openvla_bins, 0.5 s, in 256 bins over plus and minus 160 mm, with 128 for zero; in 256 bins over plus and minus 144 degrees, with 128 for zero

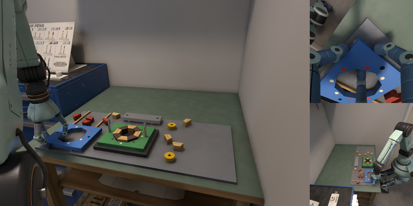R -370 127 704, 4 91 41, 10 -41 90, 47, tips 0 -32 146, 28 16 147, -27 15 147. Base. Camera 417, -4 -91 -41

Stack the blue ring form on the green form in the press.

134 98 113 128 128 128 52 128 139 123 116 121 120 141 121 120 128 128 128
